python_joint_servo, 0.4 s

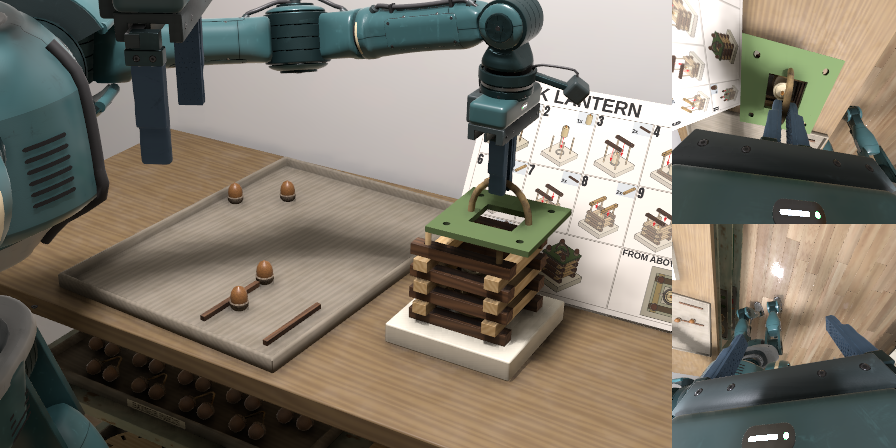R joints 158 55 -114 102 -45 115 -131, 313 -279 506, 0 0 -100, 0 -100 0, 110. L joints 83 30 -68 61 75 -103 1, 594 251 225, 0 1 -100, -46 -89 -1, 8. Torso joints 442. Base. Camera 500 -1050 799, -8 89 -44, 100 8 -1
right.servo_j([2.765, 0.956, -1.983, 1.783, -0.786, 2.008, -2.278])
right.gripper.move(0.110)
left.servo_j([1.450, 0.532, -1.192, 1.068, 1.316, -1.800, 0.011])
left.gripper.move(0.008)
torso.move(0.442)
base.move(0.000, 0.000, 0.000)

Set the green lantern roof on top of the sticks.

right.servo_j([2.765, 0.955, -1.982, 1.783, -0.786, 2.008, -2.277])
left.servo_j([1.407, 0.618, -1.174, 1.202, 1.333, -1.808, 0.054])
left.gripper.move(0.000)
